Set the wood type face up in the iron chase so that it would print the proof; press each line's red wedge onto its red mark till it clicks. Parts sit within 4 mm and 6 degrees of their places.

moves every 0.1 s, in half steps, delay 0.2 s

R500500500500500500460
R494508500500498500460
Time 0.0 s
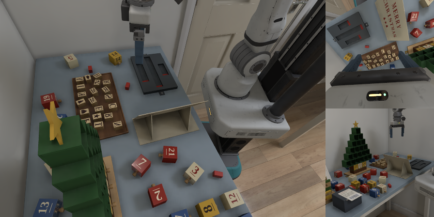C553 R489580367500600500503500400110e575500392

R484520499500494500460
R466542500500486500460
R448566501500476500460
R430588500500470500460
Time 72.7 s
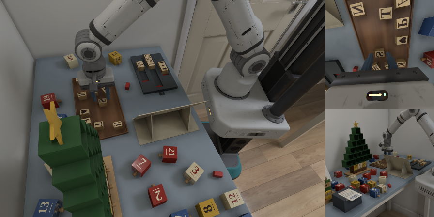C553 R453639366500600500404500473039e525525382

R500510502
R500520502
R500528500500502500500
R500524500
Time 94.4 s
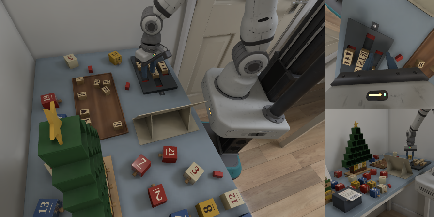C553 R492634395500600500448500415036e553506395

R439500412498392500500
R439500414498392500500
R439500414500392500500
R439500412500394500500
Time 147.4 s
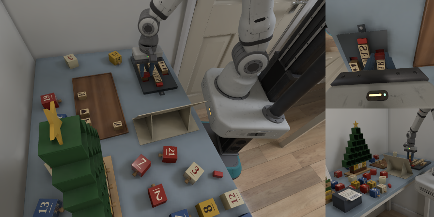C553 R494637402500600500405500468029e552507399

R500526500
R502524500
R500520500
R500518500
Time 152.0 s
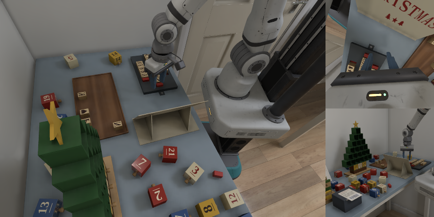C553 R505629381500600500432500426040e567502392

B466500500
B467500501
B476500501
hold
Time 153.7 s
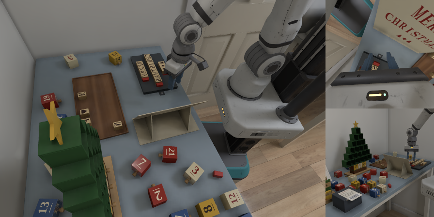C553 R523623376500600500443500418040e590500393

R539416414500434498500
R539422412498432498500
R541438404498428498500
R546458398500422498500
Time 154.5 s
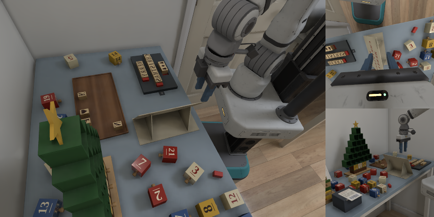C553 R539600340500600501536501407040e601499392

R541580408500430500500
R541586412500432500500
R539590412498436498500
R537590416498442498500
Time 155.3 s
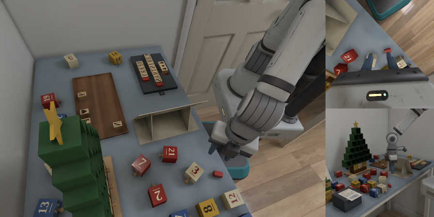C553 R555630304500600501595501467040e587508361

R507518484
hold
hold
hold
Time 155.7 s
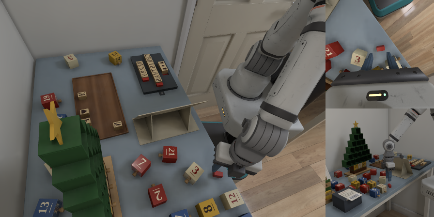C553 R557636298500600500596500472040e586510355

hold
R504504504500488500500
R508510506500480500500
R508516504500484500500
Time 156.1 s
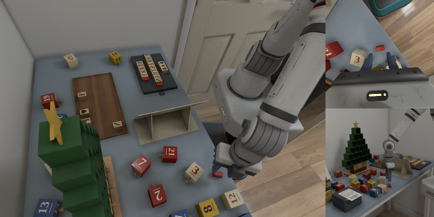C553 R557636298500600500596500473040e586510356

R504522500
R500528500500498500500
R500530500
R500528500
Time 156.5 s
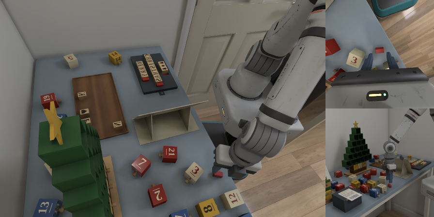C553 R559640299500600500598500482040e585512353

R500524500
R500516500
R500510500500500500460
R500504500
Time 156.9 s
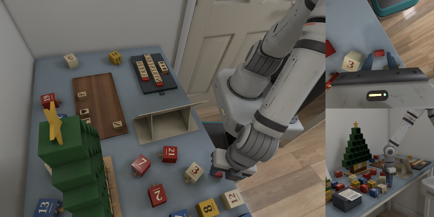C553 R558646299500600500598500482040e584514350

hold
hold
hold
R500500500
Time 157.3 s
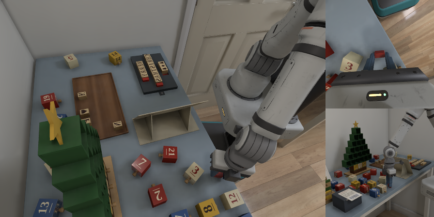C553 R558646299500600500598500482029e583514350

R500498500
R500492500
R500480500
R500462500
R500446504
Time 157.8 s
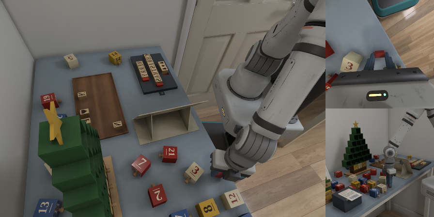C553 R558645299500600500598500482029e584513351

R495432514500498500500
R488426529500496500500
R479422555502492500500
R472420577502490500500
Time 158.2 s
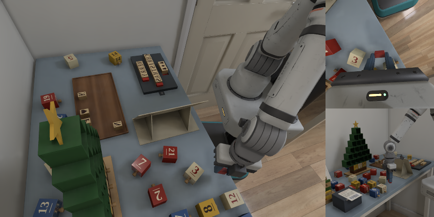C553 R558634301500600500599500483029e588508360

R467418594502488500500
R464416602500486500500
R464418606502486500500
R462422606502486500500
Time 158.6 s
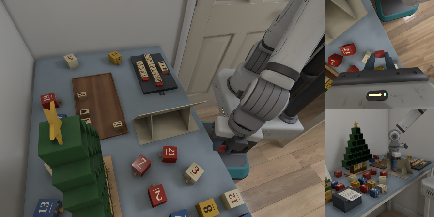C553 R552618316500600500600500490029e594501380

R460436610502486500500
R457454616502484500500
R457482622502484500500
R457508622502484500500
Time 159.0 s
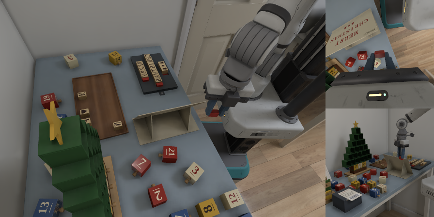C553 R545603338500600499600500500029e604499396

R457534622502484500500
R455550620502484502500
R457562618502484502500
R459566616504484500500
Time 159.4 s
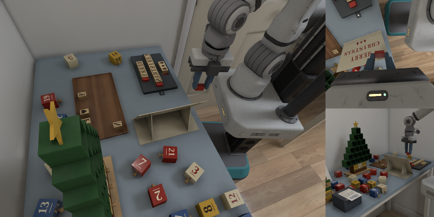C553 R536606362501600499599500512029e606499398

R459568616504484500500
R457568616502484502500
R457568616502486502500
R460568614502486500500
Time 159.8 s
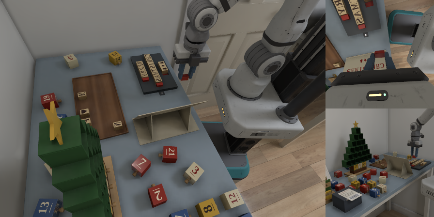C553 R528619385501600499597500522029e595499396

R462566608502488500500
R466558598502492500500
R474542573
R483528547
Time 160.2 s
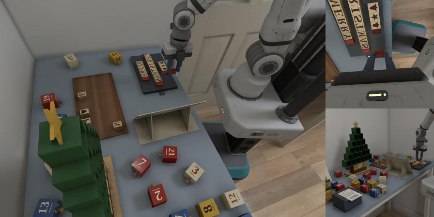C553 R520632407501600499595500531029e578503402

R491514524
hold
hold
hold
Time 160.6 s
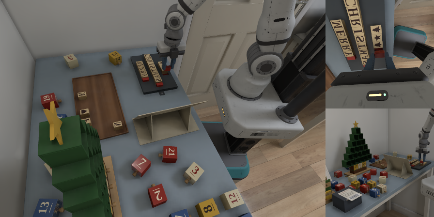C553 R517637416500600500595500532029e573505404

R498504500
R494508500
R494514500
R498520500
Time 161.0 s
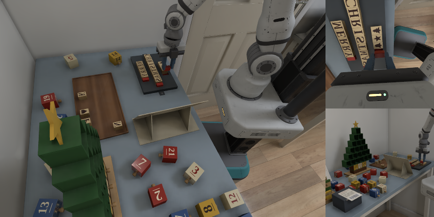C553 R517637416500600500595500532029e572505404

R500524500
R500526500
R500524500
R500522500
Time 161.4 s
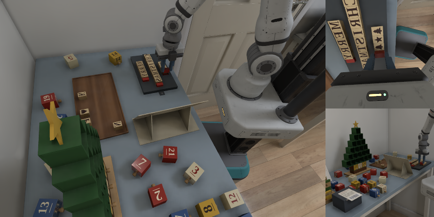C553 R516641416500600500595500532029e568507405

R500518500
R500518500
R502516500
R502518500500500500500
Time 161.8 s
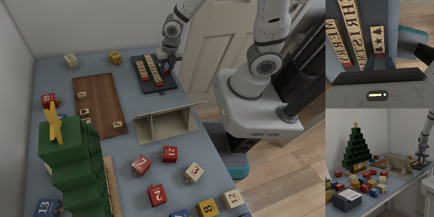C553 R516645416500600500595500532029e565508406

hold
hold
R500508500
R500498500500500500500
R500496500
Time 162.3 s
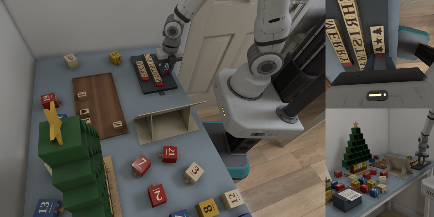C553 R516645416499600500595501532029e565508406

hold
hold
R500504500
R500512500
R500516500
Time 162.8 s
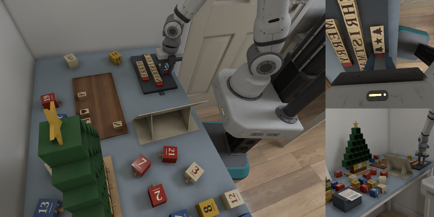C553 R516645416499600500595501531029e565508406

hold
R500512500
R500504500500500500511
hold
hold
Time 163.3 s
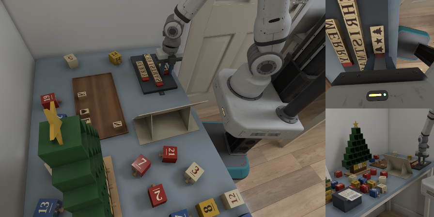C553 R516645416499600500595501531029e565508406

hold
R500496500
R500484500
R500466500
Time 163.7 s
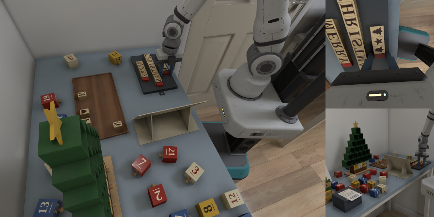C553 R516646416499600500595501531040e565508406

R500436500
R500412500
R500398500
R500402500500500500510
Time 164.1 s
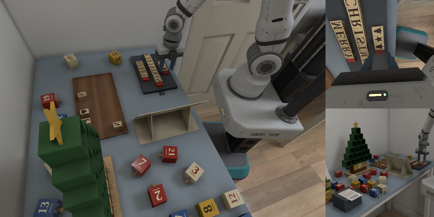C553 R516634416499600500595501531040e575504404

R500422500
R500450500
R500476500
hold
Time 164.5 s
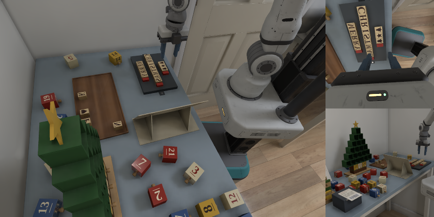C553 R516618416499600500595501531050e588501401

hold
hold
hold
hold
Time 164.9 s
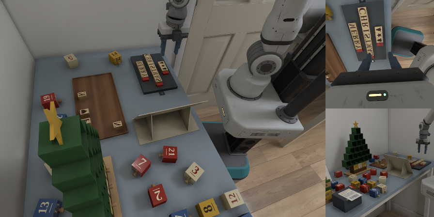C553 R516617416499600500595501531050e588500401

hold
hold
hold
hold
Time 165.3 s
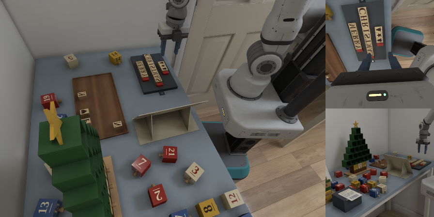C553 R516617416499600500595501531050e588500401

hold
hold
hold
hold
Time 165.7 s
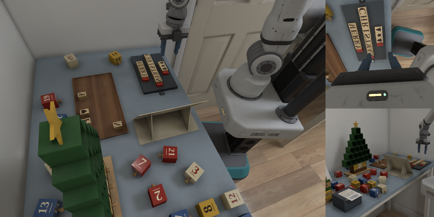C553 R516617416499600500595501531050e588500401

done
